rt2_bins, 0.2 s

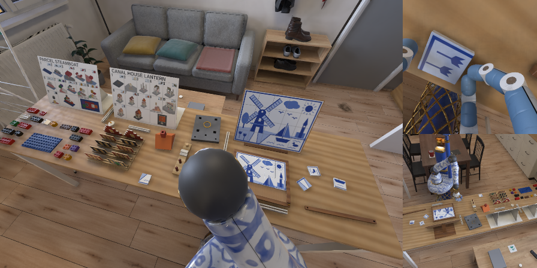R 183 320 18, -1 1 -100, 53 -85 -1, 40, tips 0 -71 147, 6 2 146, -6 2 146. Base. Head 45 54. Camera -8 203 789, 42 42 -81, 71 -71 0

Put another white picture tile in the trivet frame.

0 128 128 126 128 128 128 209 128 128 128 128 128 128 128 128 128 128 128 128 128 128
